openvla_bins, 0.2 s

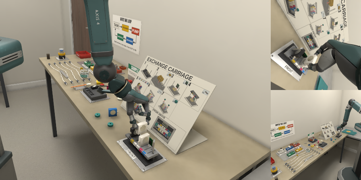R 24 122 753, 18 98 7, 82 -18 54, 22, tips 15 20 124, 15 71 125, 6 44 65. Base. Camera 541, 7 -90 -42

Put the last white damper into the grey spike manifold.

127 139 133 128 128 128 18 128 128 128 128 128 128 128 128 128 128 128 128
